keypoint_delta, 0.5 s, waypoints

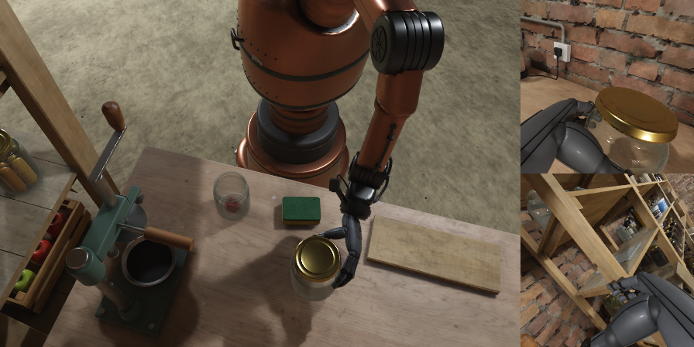R -241 548 775, -6 3 -100, -100 1 6, 81, tips 13 -10 103, 18 89 104, 3 90 105, -11 90 102. L 117 895 320, -77 49 -40, -47 -1 88, 81, tips 12 13 102, 17 -93 102, 3 -92 105, -11 -89 102. Camera 1911, -1 86 51, 100 1 0

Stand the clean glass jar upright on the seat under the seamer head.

R500500500 L494491498502498504492499509t499469503i499523505m501519501r501512502
